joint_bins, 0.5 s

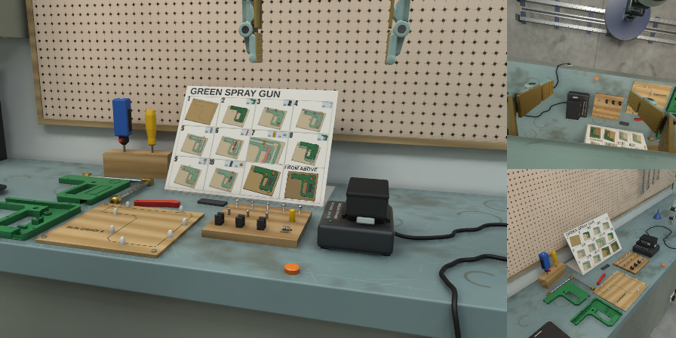R joints 28 22 112 0 46 -28, 607 -311 338, 0 0 -100, 0 100 0, 176. Torso joints 164. Camera -65 -395 349, 94 25 -24, 26 -97 1

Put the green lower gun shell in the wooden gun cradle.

115 129 137 128 119 141 194 128
